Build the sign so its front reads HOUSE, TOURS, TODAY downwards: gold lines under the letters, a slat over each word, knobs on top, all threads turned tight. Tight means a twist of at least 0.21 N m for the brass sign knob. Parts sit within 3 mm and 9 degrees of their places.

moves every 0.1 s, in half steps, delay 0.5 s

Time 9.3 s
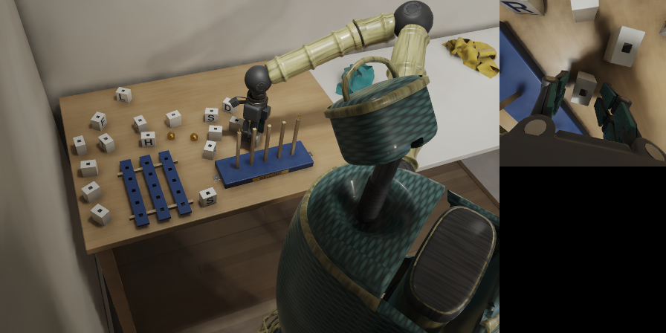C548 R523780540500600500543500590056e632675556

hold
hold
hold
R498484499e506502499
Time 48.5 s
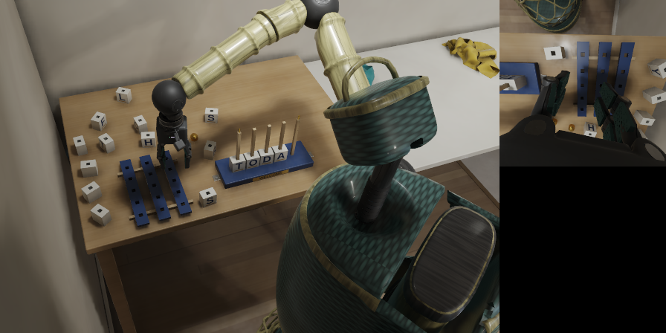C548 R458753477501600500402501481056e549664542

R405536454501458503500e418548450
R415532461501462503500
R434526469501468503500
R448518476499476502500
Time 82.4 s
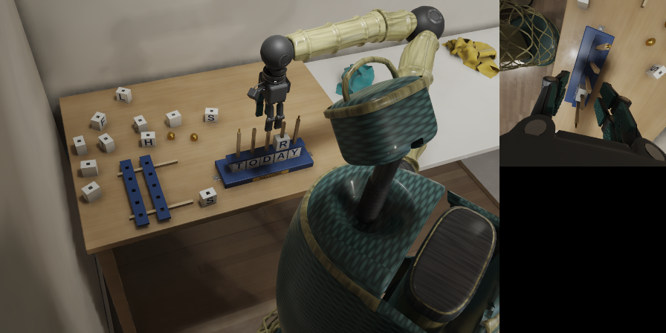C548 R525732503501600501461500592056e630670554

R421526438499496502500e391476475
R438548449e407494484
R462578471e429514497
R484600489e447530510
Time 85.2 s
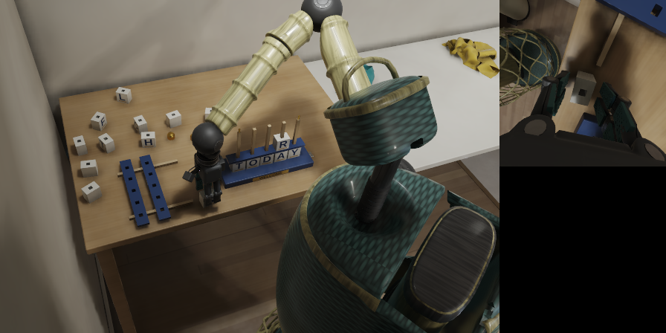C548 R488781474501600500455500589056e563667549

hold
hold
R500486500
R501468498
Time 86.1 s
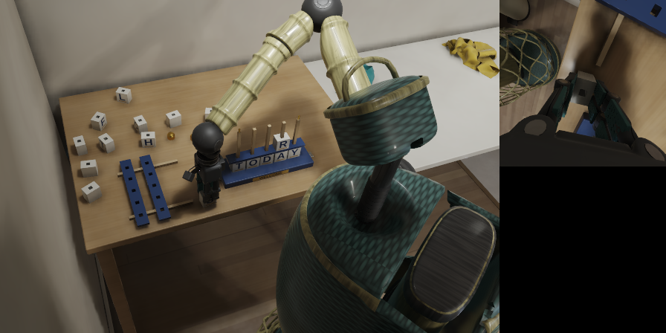C548 R488779474500600500455500589032e565666549

R513394506e555464492
R533414523e571482503
R556438539501502498500e592500515
R578460556500504500500e613520523
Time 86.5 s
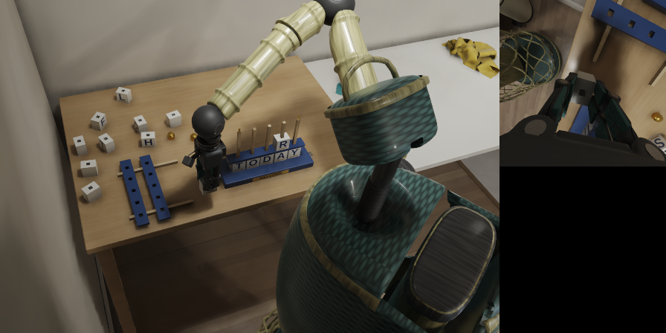C548 R488759474500600500455500589032e574657547

R591476566500504500500e628534526
R597482567501504498500e634546525
R597484567501504498500e631556518
R594484568499504497500e627564513
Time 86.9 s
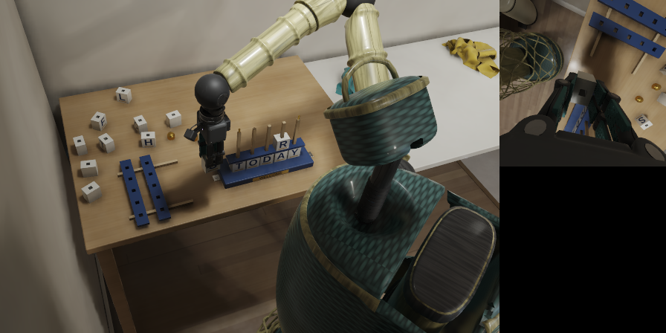C548 R493738477500600500455500589032e591653548

R596482569501504496500e626572507
R599482568502504497500e624582501
R597484567501504498500e618590494
R592484564501506498500e603592491
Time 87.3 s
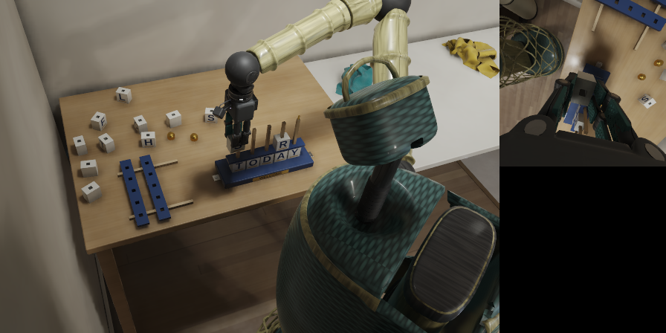C548 R513732492499600500458500591032e620663553

R585484559
R574486551502502497500
R559490541502502497500
R540500530
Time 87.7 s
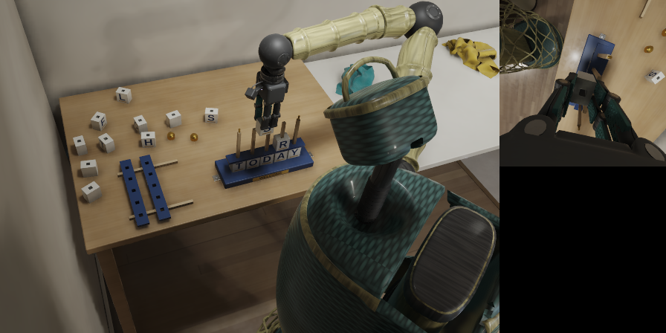C548 R537727508499600499461500592032e648682553

R525512520501502498500
R512518511
R503516502
R500510500
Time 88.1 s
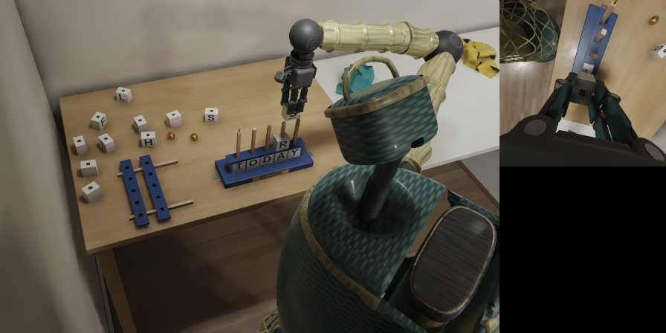C548 R553724520499600500463500593032e665700550

hold
hold
hold
hold
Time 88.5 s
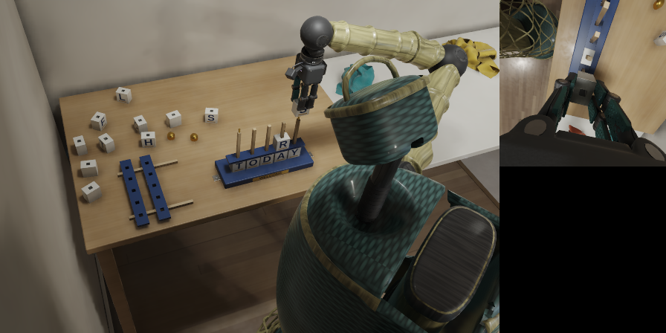C548 R557728523500600500464500593032e668706549

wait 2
R499510497
R498520496
R498524499
R498522499
R498518499
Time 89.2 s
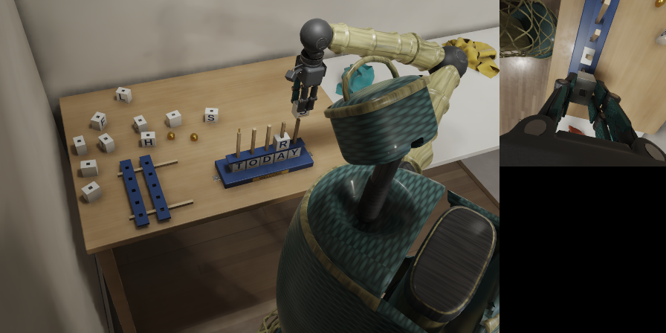C548 R557728523500600500464500593032e669706549

R498512499
R501506498
R501502498
hold
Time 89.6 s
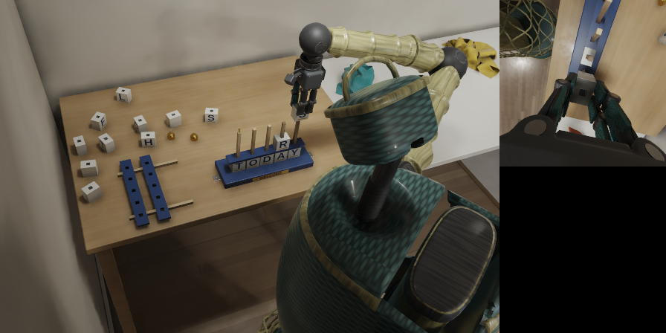C548 R557732523500600500464500593032e669708549

hold
R499512497
R499528497
R498548499
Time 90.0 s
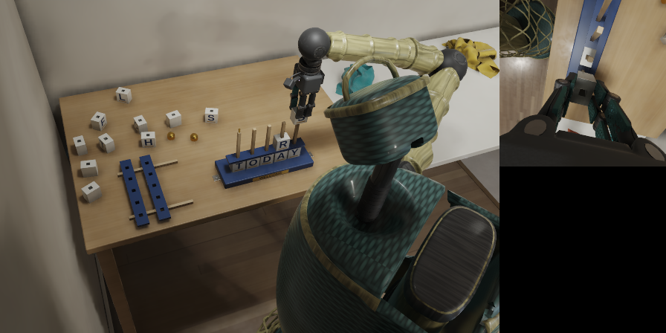C548 R556735523500600500464499593032e670709549

R498566499
R501572498
R501570498
R499558497
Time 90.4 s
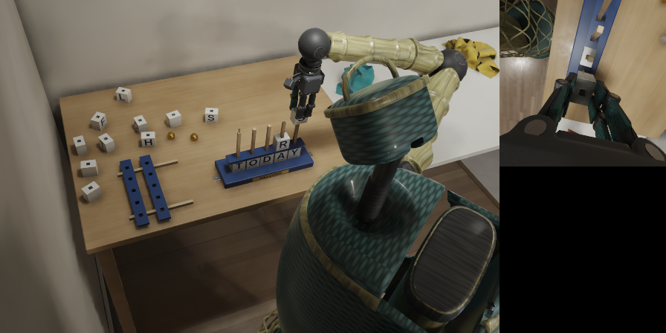C548 R556737523500600501464499593032e670710549

R499544497
R499530497
R499518497500500500524
hold
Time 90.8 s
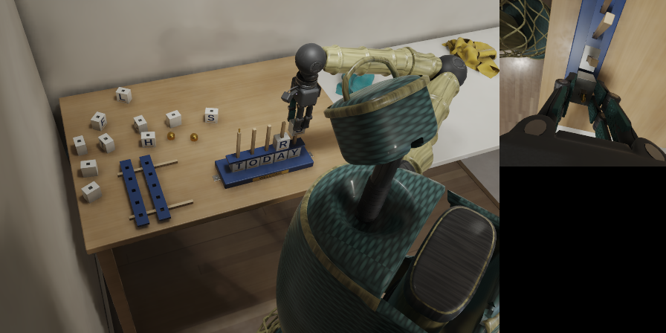C548 R556751523500600500464500593032e672716548

hold
hold
hold
hold
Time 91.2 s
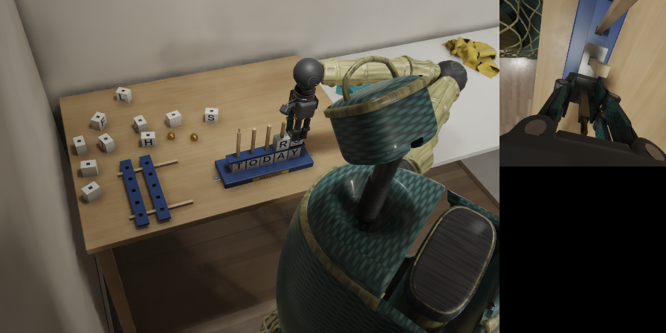C548 R556760523500600500464500593032e673719548

R500484500
R500464500
R498436499
R498408499
R498392499
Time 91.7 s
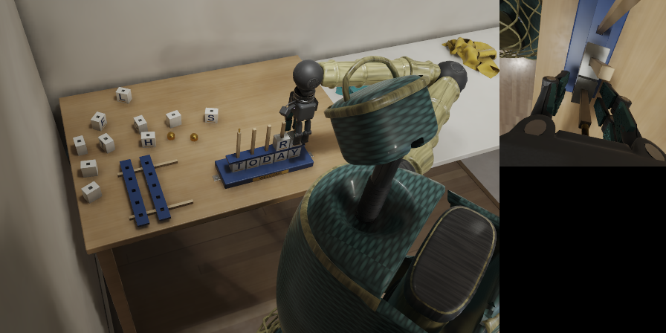C548 R556761523500600500464500593056e673719548

R497388498
R485400497498498499500
R465426495498492499500
R434460493501484498500e440418517
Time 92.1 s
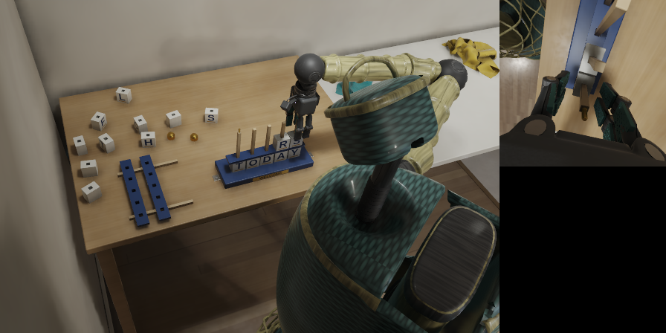C548 R557747523500600500464500593056e672714548

R408490489500478500500
R388512486500474500500
R381520486500472500500
R377524485500472500500
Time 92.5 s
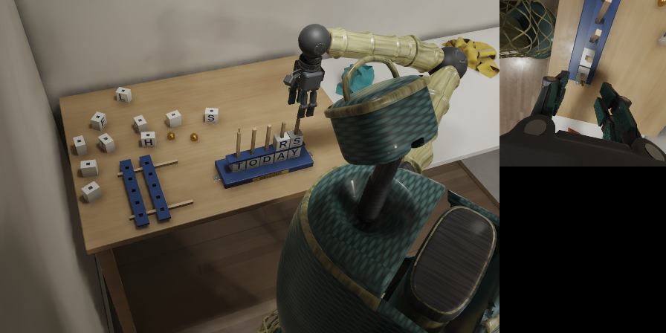C548 R554728522500600500463500593056e666701550

R375526487501470503500e379440513
R375526487501470503500e376456511
R377526488501470503500e377464505
R378524486501470503500e378470500
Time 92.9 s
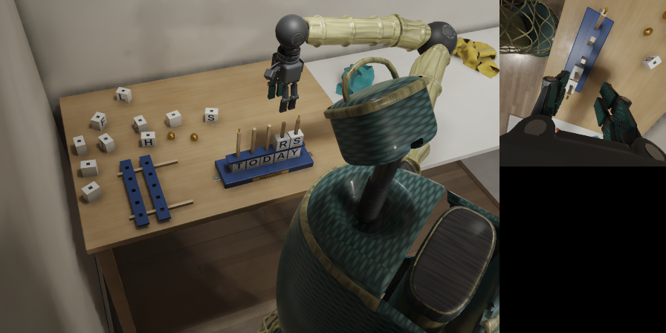C548 R534726520501600500448501585056e645681554

R377524485501472503500e377478498
R377524485501472503500e378488493
R378526486501470503500e380496490
R378526486501470503500e381502486
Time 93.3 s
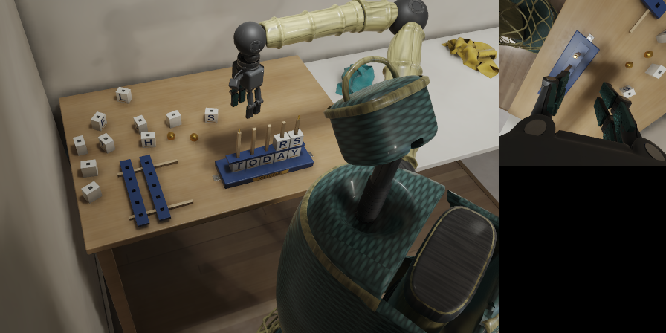C548 R507732517502600500430501571056e617669556

R378526486501470503500e382508481
R375524487501472503500e384514478
R377524488501472503500e385520473
R378526486501470503500e390522470
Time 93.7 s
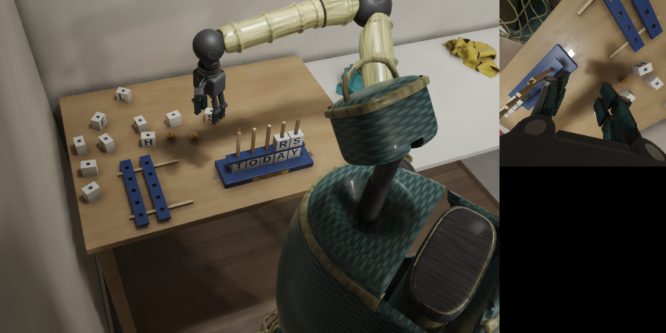C548 R480737514501600500416501554056e589665554

R377526488501470503500e389526464
R377526488501470503500e391532461
R377526488502472501500e392538456
R377524488502472501500e394538449
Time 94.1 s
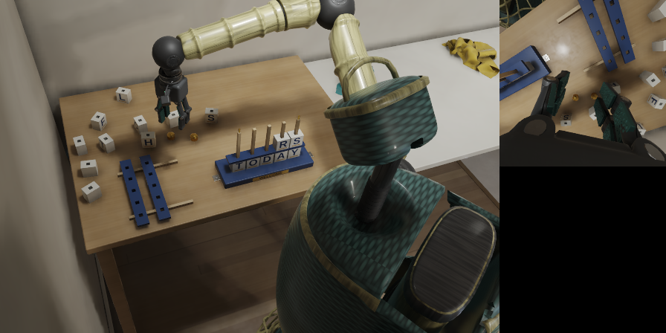C548 R453742511501600500406501535056e562668549

R380526487501472503500e400540445
R390524487502472504500e408542443
R402520490502476504500e418542446
R421516494501482503500
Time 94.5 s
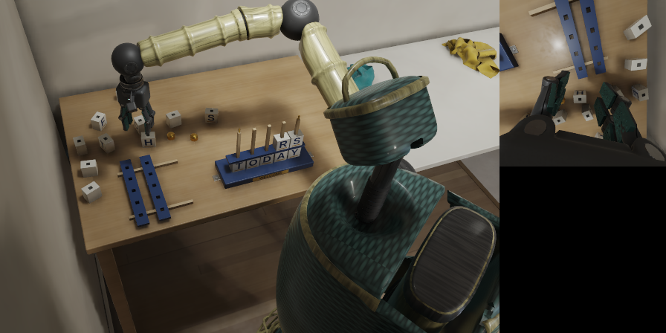C548 R426748509501600499401501512056e537675540

R437514495502486501500
R459510496503490502500
R475504497501494503500
R491502503501496503500
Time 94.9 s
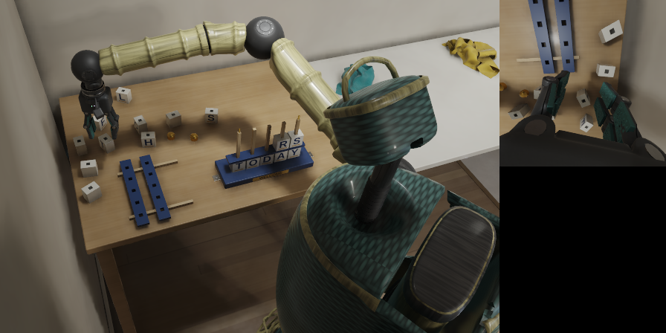C548 R401752506501600499400501492056e516684527

R499502502
hold
hold
hold
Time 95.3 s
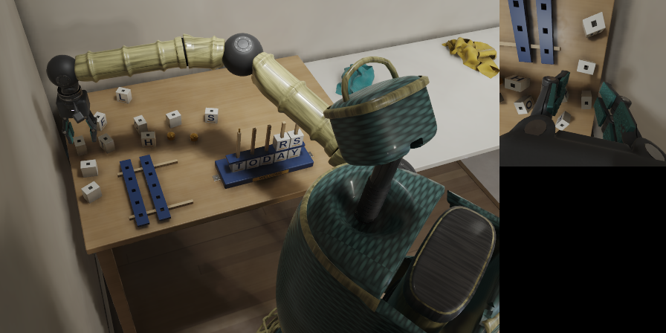C548 R389755504501600500402501482056e508688520

hold
hold
R501502503500512500500
R503504507500526500500
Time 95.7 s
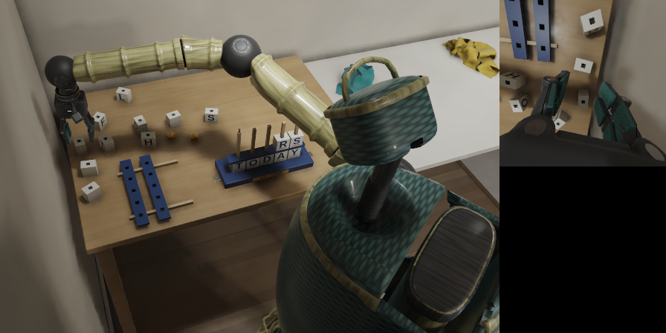C548 R388755504500600500402500481056e508688520

R507510515500546500500e505498506
R510514521500566500500e508500510
R512516525498580499500e510498510
R513516526498586499500e512496511
R514518529500588500500e512492511
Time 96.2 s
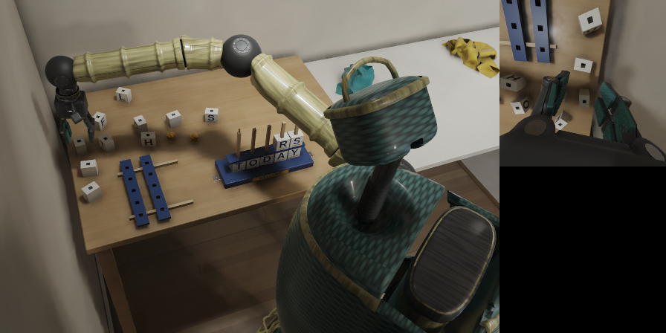C548 R389756505500600500400500490056e508687520

R514518529500588500500e512488508
R513518526500590500500e510490507
R512518525500588500500e510494507
R515518527500588500500e510490507
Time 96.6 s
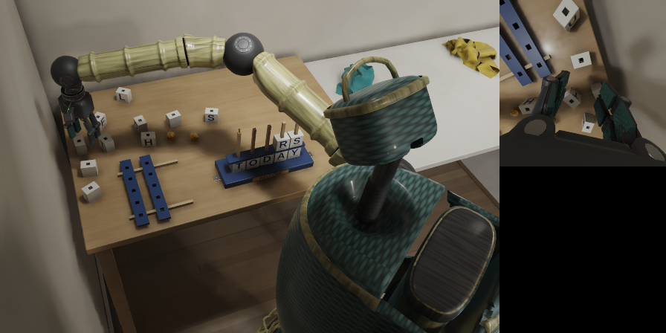C548 R391760510500600500411500546056e510687522

R515518527500590500500e511488505
R514516529500590500500e508488503
R511518527500588500500e508492503
R510518524500580500500e505496503
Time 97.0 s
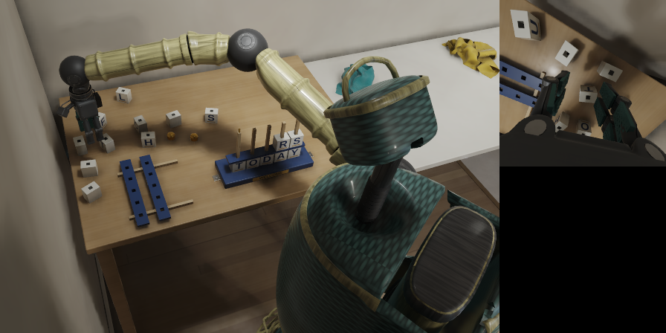C548 R394764517500600500460500592056e512685524

R511516520500570500500
R510512517500560500500
R508506513500546500500
R504504508500530500500
